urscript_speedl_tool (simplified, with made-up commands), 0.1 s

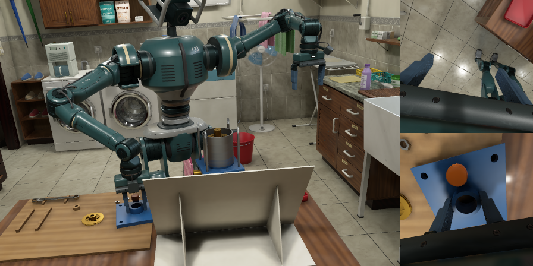R -249 608 1040, 0 100 0, 98 0 21, 46. L 395 295 1353, 0 100 0, -92 0 -39, 110. Base. Camera 1463, -2 33 95, 100 6 0

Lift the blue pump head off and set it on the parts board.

right: speedl(in_tool([-0.002, -0.001, 0.013, 0.00, 0.00, 0.00]), a=5)
right: rq_move(172)
left: speedl(in_tool([0.000, 0.000, 0.000, 0.00, 0.00, 0.00]), a=5)
left: rq_move(0)
set_base([0.000, 0.000, 0.00])
